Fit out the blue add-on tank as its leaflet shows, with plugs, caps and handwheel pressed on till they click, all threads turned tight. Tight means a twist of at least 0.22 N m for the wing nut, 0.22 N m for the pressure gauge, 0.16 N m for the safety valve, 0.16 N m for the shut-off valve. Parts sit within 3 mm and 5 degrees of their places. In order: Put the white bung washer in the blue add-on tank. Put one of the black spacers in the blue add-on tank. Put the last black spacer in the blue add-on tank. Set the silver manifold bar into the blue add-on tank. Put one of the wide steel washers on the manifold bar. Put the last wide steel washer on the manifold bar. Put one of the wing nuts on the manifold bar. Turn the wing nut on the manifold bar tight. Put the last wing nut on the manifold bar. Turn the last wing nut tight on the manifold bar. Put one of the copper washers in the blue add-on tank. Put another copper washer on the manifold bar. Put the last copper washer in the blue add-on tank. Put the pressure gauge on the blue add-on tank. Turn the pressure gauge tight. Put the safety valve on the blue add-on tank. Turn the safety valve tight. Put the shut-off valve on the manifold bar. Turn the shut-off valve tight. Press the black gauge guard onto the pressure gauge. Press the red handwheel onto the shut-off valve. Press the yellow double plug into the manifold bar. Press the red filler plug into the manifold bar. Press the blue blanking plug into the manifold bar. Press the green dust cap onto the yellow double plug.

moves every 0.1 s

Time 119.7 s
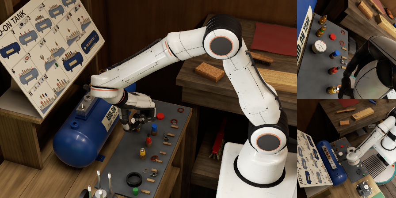C539 R491779556509599491563502577000t524555655i526575657m509561605r486557594l470555585e553660515

R480469543504470502500t500505500
R481472543503470503500t500501499i500498499m499501500r500500499l501500499
R480472545503470504500t501502498i501496498m500500497r500500496l501501497
R480474545503471504500m500500495l501500496
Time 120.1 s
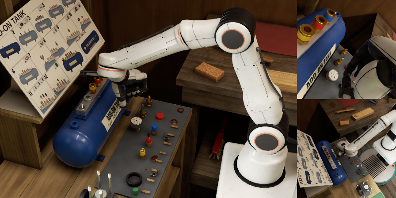C539 R481767576508600497522502597000t524556655i527574657m509562604r486557592l470556583e562656516

R480476546502471504500r500500496l500500496
R480478547501472504500t500502499m500500496r500501496l500501497
R480478548501474504500i500498499m500500496
R479480549502476505500m500501497r500501497l500501498
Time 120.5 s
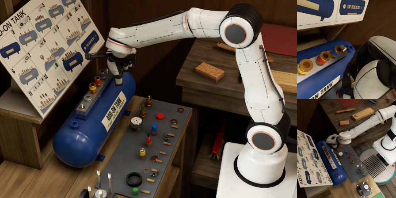C539 R472758598505600499481502598000t524556654i527574657m509562598r486558588l470557579e566655521

R480483548501479505500
R483487541501484504500t500502499m500500499
R486491534501488503500
R489497525501492503500i500499499
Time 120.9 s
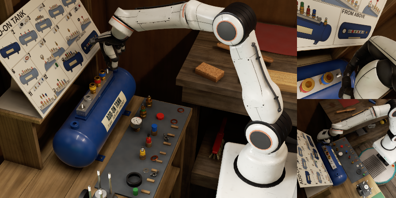C539 R464753615502600499459502591000t524556654i527574657m509562597r486558586l469557578e564658529

R493502517501495503500
R497502508t500501499
hold
hold
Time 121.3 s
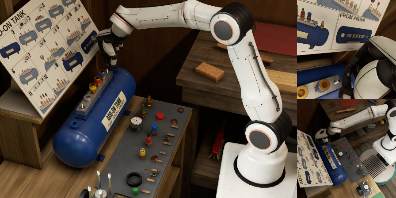C539 R463754618500600499456501590000t524556654i527574657m509562597r486558586l469557578e562659531

hold
R503496494
R506492487t500501500
R510493476500500499500t500494507i499506506m500500502r500500502l501500501
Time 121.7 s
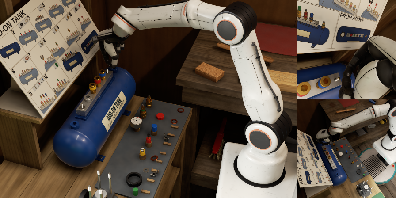C539 R465752614500600500457500590000t524556655i527574657m509562597r486558586l469557578e564658529

R515499466t496477518i496523516m500500503r500500503l500500502
R517504459499500498500t498468519i495539519l500500504
R519507455t500469514m500500503r499500503l500500504
R519510455498500498500t501482505i499519505m499500506r499500503
